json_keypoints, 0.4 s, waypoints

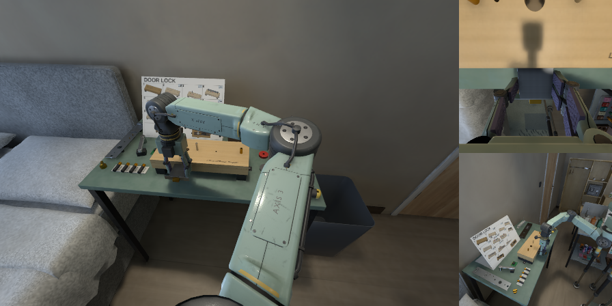R 747 29 76, 1 0 -100, -37 -93 0, 57. Base. Head -16 40. Camera 238 -23 549, 74 -21 -64, -27 -96 0
{"arm": {"points": [746.6, 28.8, 196.0, 761.8, 64.5, 76.0, 732.9, -7.3, 75.9]}, "base": [0.0, 0.0, 0.000], "head": [-0.272, 0.690]}

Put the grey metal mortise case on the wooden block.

{"arm": {"points": [754.1, 25.3, 197.4, 767.9, 56.4, 77.4, 742.3, -6.7, 77.5]}}
